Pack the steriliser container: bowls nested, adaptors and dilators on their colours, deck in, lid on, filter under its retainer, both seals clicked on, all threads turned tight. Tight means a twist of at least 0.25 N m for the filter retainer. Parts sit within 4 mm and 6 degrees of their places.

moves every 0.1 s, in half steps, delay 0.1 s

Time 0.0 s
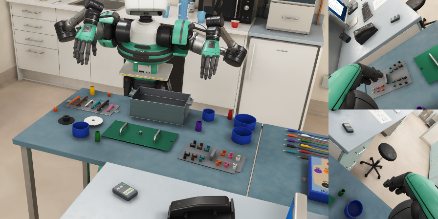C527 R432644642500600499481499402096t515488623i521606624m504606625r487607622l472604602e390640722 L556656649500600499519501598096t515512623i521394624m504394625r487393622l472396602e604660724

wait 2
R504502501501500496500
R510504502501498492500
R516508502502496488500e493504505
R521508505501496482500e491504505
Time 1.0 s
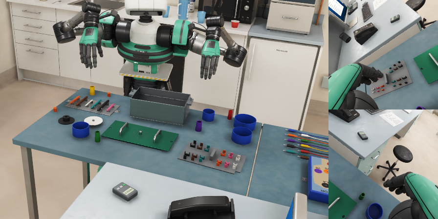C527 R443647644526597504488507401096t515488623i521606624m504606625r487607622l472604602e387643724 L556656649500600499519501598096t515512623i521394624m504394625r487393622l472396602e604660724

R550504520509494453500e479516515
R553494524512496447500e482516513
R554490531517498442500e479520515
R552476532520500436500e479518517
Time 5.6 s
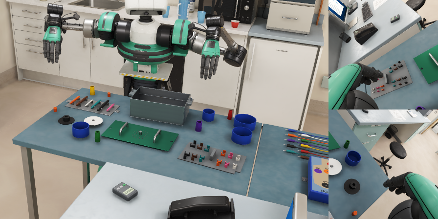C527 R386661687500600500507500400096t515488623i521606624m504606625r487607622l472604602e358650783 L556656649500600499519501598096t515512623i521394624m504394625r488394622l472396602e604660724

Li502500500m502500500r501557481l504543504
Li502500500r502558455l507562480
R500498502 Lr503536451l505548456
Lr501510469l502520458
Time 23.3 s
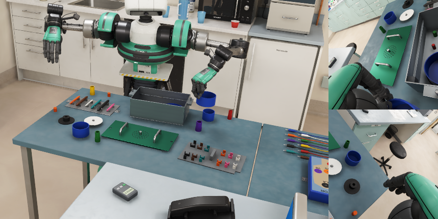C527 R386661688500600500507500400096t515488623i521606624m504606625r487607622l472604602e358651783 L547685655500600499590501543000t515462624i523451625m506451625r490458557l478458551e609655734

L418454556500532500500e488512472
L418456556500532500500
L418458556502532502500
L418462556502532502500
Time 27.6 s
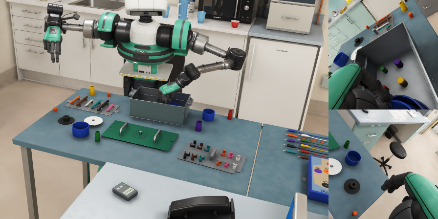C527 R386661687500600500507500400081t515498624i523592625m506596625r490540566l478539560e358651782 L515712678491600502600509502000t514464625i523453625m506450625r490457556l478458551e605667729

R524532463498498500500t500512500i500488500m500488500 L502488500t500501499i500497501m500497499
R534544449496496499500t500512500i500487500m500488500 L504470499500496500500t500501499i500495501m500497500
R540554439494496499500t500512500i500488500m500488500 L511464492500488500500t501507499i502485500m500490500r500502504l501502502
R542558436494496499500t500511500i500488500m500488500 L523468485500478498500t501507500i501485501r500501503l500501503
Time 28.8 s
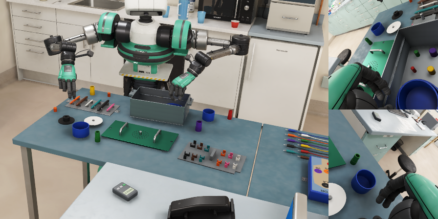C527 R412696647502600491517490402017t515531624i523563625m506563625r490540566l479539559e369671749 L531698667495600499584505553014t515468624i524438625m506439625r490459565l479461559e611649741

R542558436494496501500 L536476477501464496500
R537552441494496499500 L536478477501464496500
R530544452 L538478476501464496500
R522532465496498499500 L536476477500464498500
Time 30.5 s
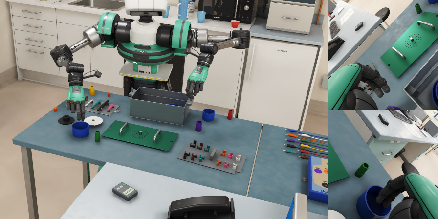C527 R422710632503599486520486403021t515528624i524565625m506565625r490540566l479539559e379678737 L545689658502600500554499584028t515475624i524431625m506432625r490460566l478461559e612645744

L478510523503534494500
L476510525505536495500
L476510525505538495500
L476510523503538494500
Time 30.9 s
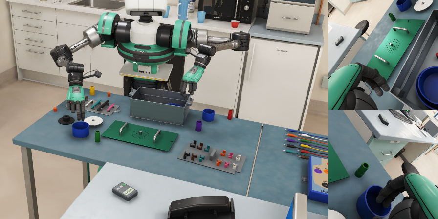C527 R422710632503599487520486403021t515528624i524565625m506565625r490540566l479539559e379678737 L541691663506600501574494567030t515476624i524430625m506431625r490460566l478461559e611648741

L476510523503538494500
L478510525505536495500
L478510525505536495500
L476510525505536495500
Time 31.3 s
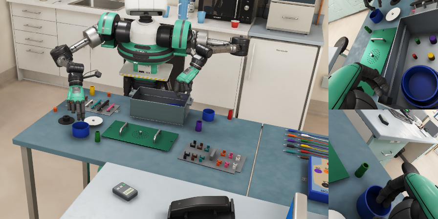C527 R422710632503599487520486403021t515528624i524565625m506565625r490540566l479539559e379678737 L536694669511599501589489544030t515476624i524430625m506431625r490460566l478461559e610654737

L476510525503536494500
L478510525503538494500
L478510525505538495500e483528469
L476510525505536495500e483528469
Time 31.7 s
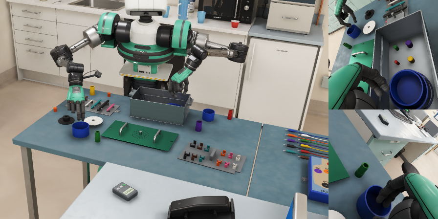C527 R422710632503599487520486403021t515528624i524565625m506565625r490540566l479539559e379678737 L531696674515599500597485518030t515476624i524430625m506431625r490460566l478461559e607660731

L476510523503536494500e481528469
R500500500 L478518523503536494500
L483538518503528494500
L488560514503518496500
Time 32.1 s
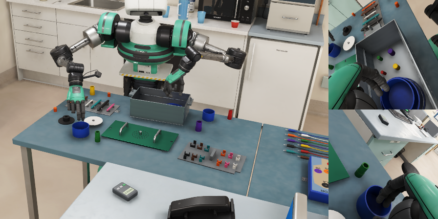C527 R422710632503599487520486403021t515528624i524565625m506565625r490540566l479539559e379678737 L527701678519598498598480493030t515476624i524430625m506431625r490460566l478461559e604666726

L495560507502508498500
L500546502
L500526500500500500500
hold
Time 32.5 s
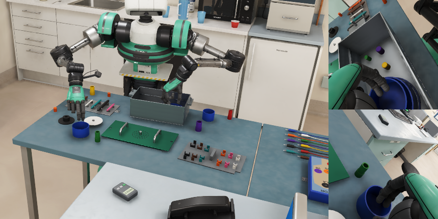C527 R422710632503599487520486403021t515528624i524565625m506565625r490540566l479539559e379678737 L526711679520598498597480489030t515476624i524430625m506431625r490460566l478461559e603669726

hold
hold
hold
L500516500
L498530500
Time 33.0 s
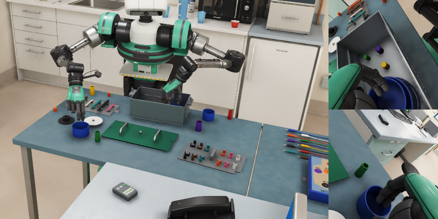C527 R422710632503599486520486403021t515528624i524565625m506565625r490540566l479539559e379678737 L526712679520598498597480489030t515476624i524430625m506431625r490460566l478461559e603669726

L500528502
L504518503
L508508501498500500500
L508502501
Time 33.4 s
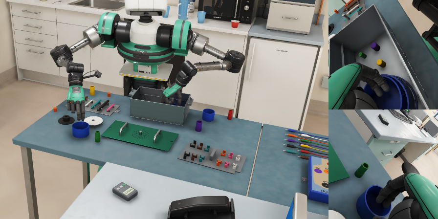C527 R422710632503599487520486403021t515528624i524565625m506565625r490540566l479539559e379678737 L526716679520598498597480489030t515476624i524430625m506431625r490460566l478461559e604669728

L508498503
L508498503
hold
L502500500
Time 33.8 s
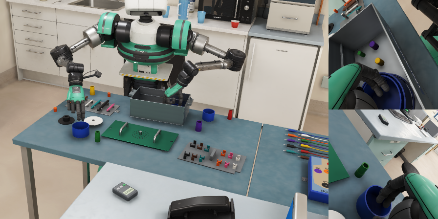C527 R422710632503599487520486403021t515528624i524565625m506565625r490540566l479539559e379678737 L528716680520598497597480490030t515476624i524430625m506431625r490460566l478461559e605668729

hold
hold
L498488500
L494476499
L496454499
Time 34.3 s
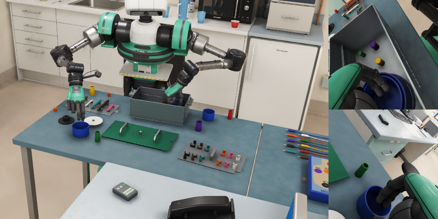C527 R422710632503599487520486403021t515528624i524565625m506565625r490540566l479539559e379678737 L527714680520598497597480489030t515476624i524430625m506431625r490460566l478461559e605668728

L498434500
L505418497500494502500
L509418491499484504500
L515442484497474504500
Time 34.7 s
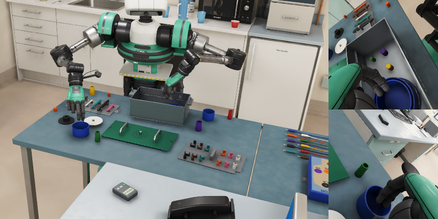C527 R422710632503599487520486403021t515528624i524565625m506565625r490540566l479539559e379678737 L528698679519598498598481495030t515476624i524430625m506431625r490460566l478461559e605665727

L520474477497466504500
R500500500 L522490475497464506500
L524490475497462508500
L522490475497462508500
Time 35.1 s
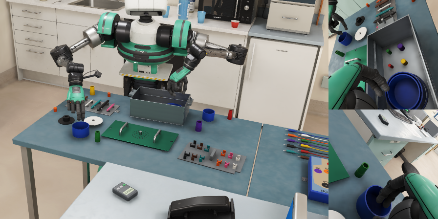C527 R422710632503599487520486403021t515528624i524565625m506565625r490540566l479539559e379678737 L532694674515599500597485521030t515476624i524430625m506431625r490460566l478461559e608659732

L522490475495462505500
L522490475495462505500
L522492475495464505500
L522492475497464506500
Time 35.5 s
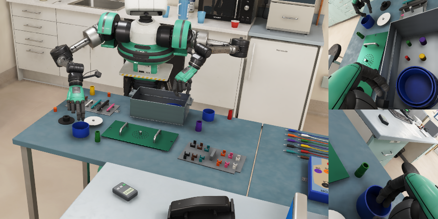C527 R422710632503599487520486403021t515528624i524565625m506565625r490540566l479539559e379678737 L537692668511599501588490547030t515476624i524430625m506431625r490460566l478461559e610652738

L522490477497462506500
L522490477495462505500
L522490477495462505500
L522490475495462505500
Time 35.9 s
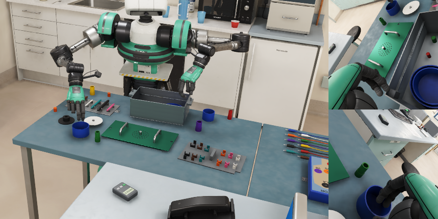C527 R422710632503599487520486403021t515528624i524565625m506565625r490540566l479539559e379678737 L542690663506600501571495570030t515476624i524430625m506431625r490460566l478461559e611647742

L522492475497464506500
L522492477497466506500
L519492481495468505500
L514494486495476503500
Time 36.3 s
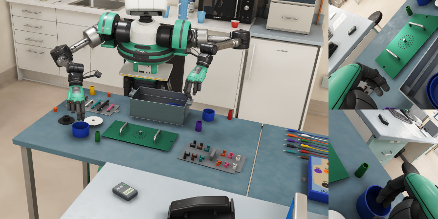C527 R422710632503599487520486403021t515528624i524565625m506565625r490540566l479539559e379678737 L546689658501600500551500586030t515476624i524430625m506431625r490460566l478461559e612644744

L509496491498484502500
L505496495500492502500
hold
hold
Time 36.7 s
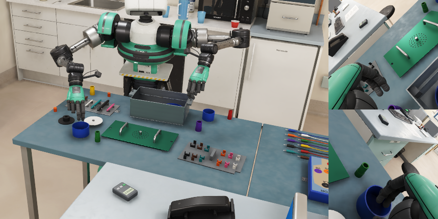C527 R422710632503599487520486403021t515528624i524565625m506565625r490540566l479539559e379678737 L547688656500600499545501589030t515476624i524430625m506431625r490460566l478461559e612643745

hold
hold
R500498500498502500500
L500500500
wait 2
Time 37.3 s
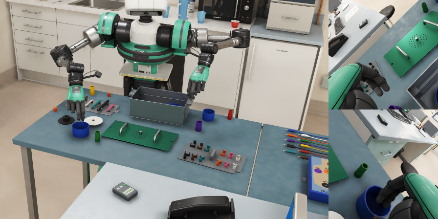C527 R422710632503599486519485403021t515528624i524565625m506565625r490540566l479539559e379678737 L547688656500600499545501589030t515476624i524430625m506431625r490460566l478461559e612643745

R500514500t500505500i500495500m500495500
R498526500
R498530502t500505500i500495500m500495500
R500524500t500505500i500495500m500495500
